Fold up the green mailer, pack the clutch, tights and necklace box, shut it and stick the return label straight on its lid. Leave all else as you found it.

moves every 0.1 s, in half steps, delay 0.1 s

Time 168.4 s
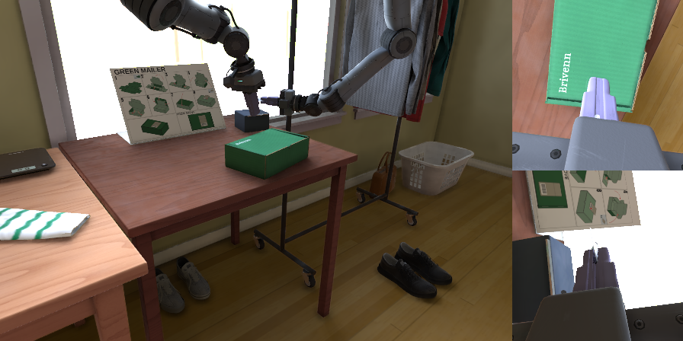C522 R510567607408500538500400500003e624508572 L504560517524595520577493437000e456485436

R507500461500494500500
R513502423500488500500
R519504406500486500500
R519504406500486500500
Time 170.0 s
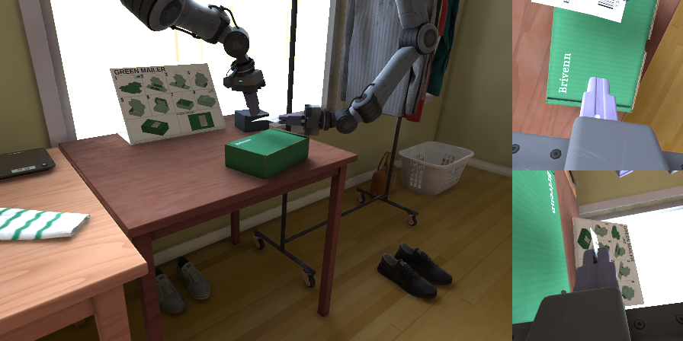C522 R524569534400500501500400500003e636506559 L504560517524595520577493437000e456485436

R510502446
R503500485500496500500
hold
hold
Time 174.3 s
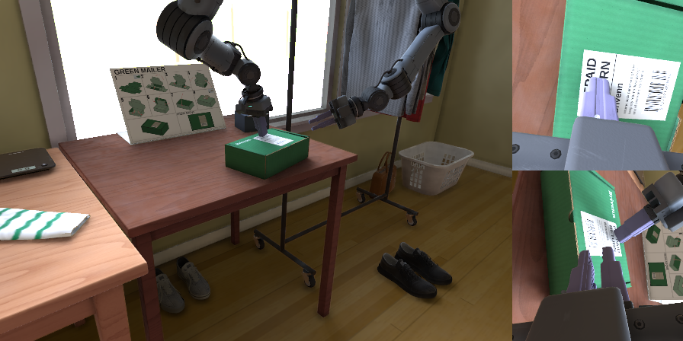C522 R550571526409539489460414531012e656491569 L510582537524595520577493437000e466500453

R544484504 L498510501
R543482507
R535486505 L507502496
R515492503 L520488483
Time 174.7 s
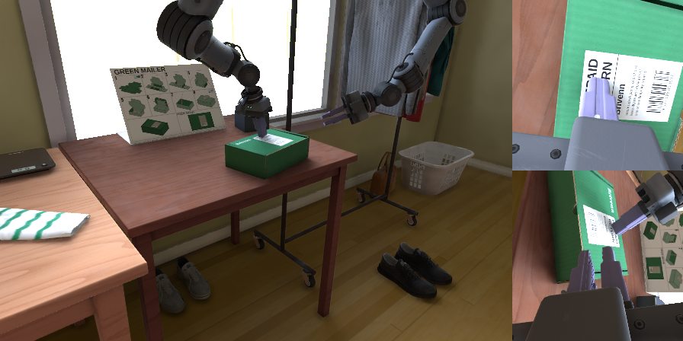C522 R559567527409539489460414530012e661484572 L510583537525595520577493437000e466500454

L542482469
L555490456
L559502454
L550510459
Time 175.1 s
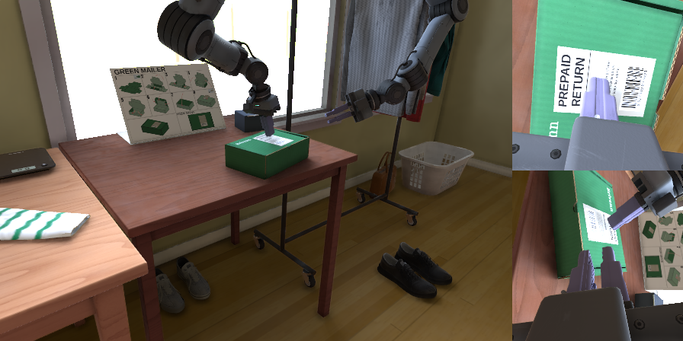C522 R561566528408539489460414531012e662483573 L518580531524595520577493437000e468500449

L533516474
L516520488
L505516497
hold
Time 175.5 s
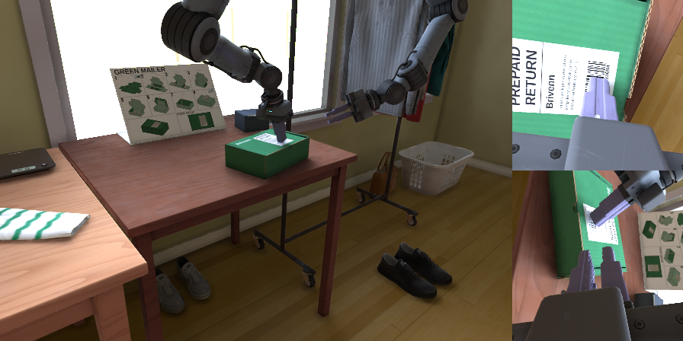C522 R561566528408539489460414531012e662483573 L526583525524595520577493437000e471501444

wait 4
R503500501
hold
R503500501
hold
hold
R500500500500500500538 L497480495500500500540
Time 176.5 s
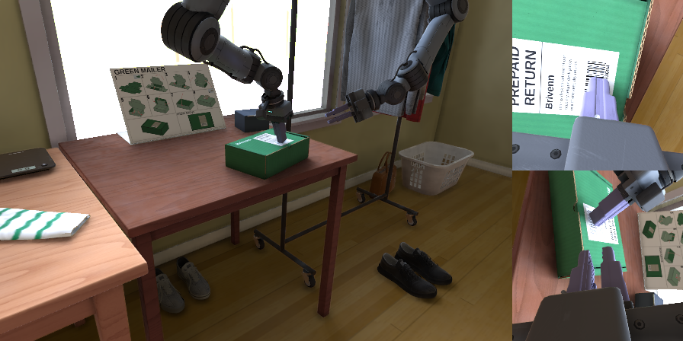C522 R561566528408539489460414531012e662483573 L526583525524595520577494437000e471501444

L488450488500500500540e478484490
L466436469500500500540
L445440453500500500540
L436444442499500498533
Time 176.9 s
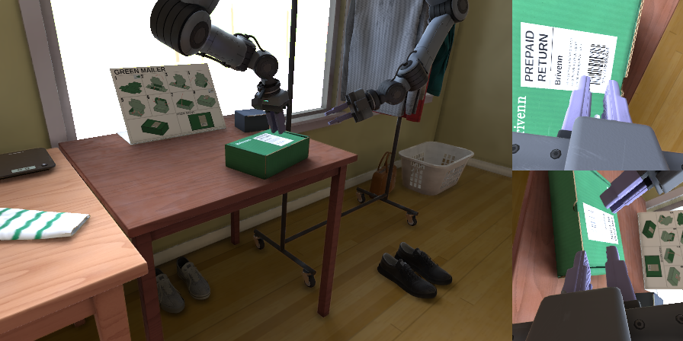C522 R561566528408539489460414530028e662483573 L521573520524595520578494437025e467497441

L435446441
L435446441
L440450445
L464470466
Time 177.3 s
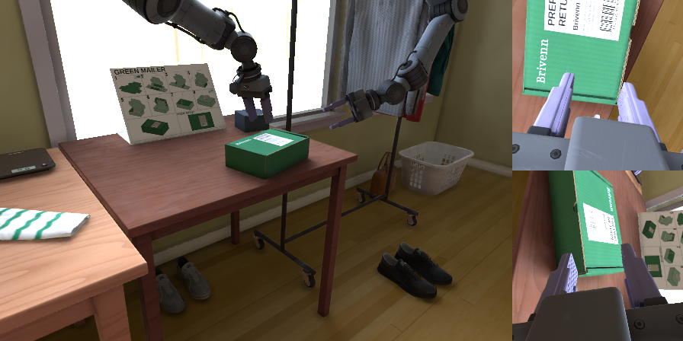C522 R561566528408538489460414531050e662483573 L507561507524595520578493437050e457482428

L488490488
R504500502
hold
hold
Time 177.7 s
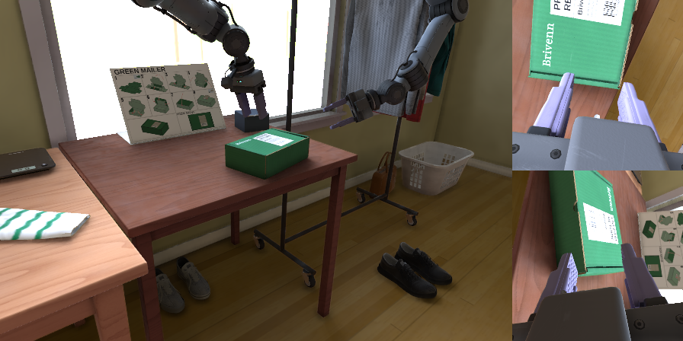C522 R562566528408539489460414530050e662483573 L504558504524595520577493437050e454475424

hold
hold
hold
hold
